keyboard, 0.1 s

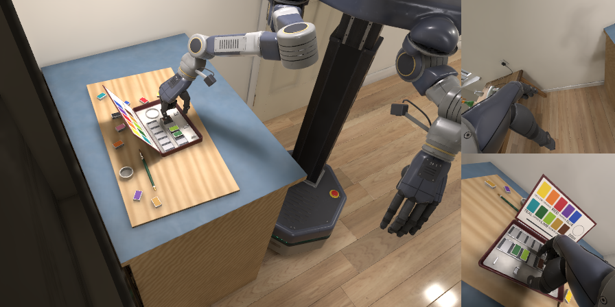R -114 814 841, 6 100 3, -87 7 -48, 29, tips 15 17 124, 15 77 125, 6 44 74, -10 40 66, -21 39 60. L 402 630 408, 0 100 0, 51 0 86, 96, tips 15 12 123, 21 -106 124, 4 -106 125, -13 -107 122, -28 -104 102. Base. Camera 877, 6 76 64, 100 -8 0

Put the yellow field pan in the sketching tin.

R> a13 r3 w17 e4
